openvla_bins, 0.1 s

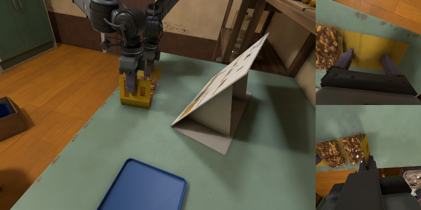R -90 -62 604, -8 77 63, -16 62 -77, 8. L -44 -156 851, -8 77 63, 16 -61 77, 84. Base. Camera 432, 8 -77 -63

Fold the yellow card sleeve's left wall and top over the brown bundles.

129 126 132 128 128 128 0 128 128 128 128 128 128 228 128 128 128
